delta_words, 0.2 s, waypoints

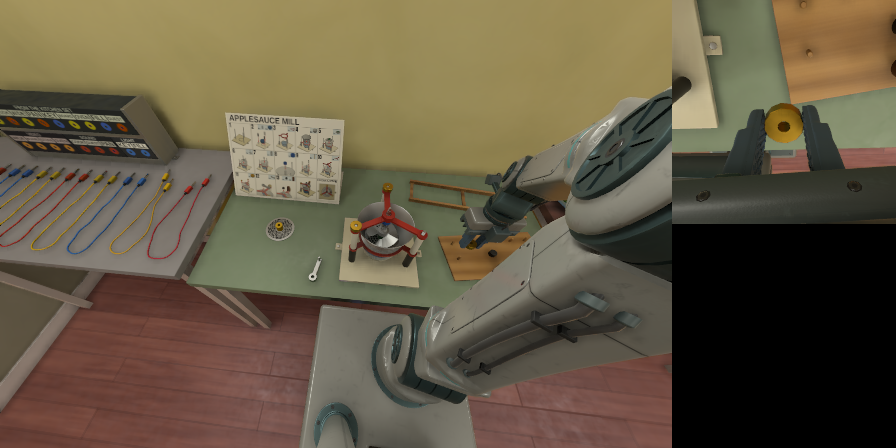R 352 503 302, 0 100 1, 100 0 -4, 28. Base. Camera 651, 0 81 59, 100 0 0

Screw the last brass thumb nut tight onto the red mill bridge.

R left 41 up 38 away 2 tipnear 1 ccw 8 close 14 B500500500
